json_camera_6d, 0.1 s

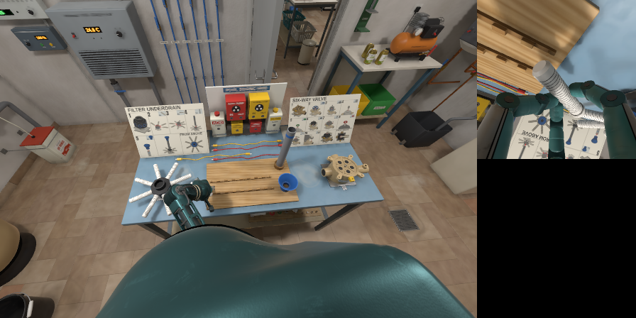R -173 139 838, -10 5 99, -99 3 -10, 11, tips 0 -6 144, 24 14 153, -7 4 147. Base. Head -26 55. Camera 1711, 0 -57 -82
{"arm": {"position": [-0.173, 0.139, 0.838], "rotation": [0.031, 0.998, -0.046, -0.995, 0.026, -0.098], "gripper": 0.011, "thumb": [0.000, -0.006, 0.144], "index": [0.024, 0.014, 0.153], "middle": [-0.007, 0.004, 0.147]}, "base": [0.000, 0.000, 0.000], "head": [-0.451, 0.960]}

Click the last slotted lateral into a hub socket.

{"arm": {"position": [-0.220, 0.158, 0.841], "rotation": [0.156, 0.987, -0.047, -0.972, 0.145, -0.182], "gripper": 0.016, "thumb": [0.000, 0.005, 0.136], "index": [-0.019, -0.011, 0.120], "middle": [0.019, -0.010, 0.124]}, "base": [0.000, 0.000, 0.000], "head": [-0.451, 0.960]}
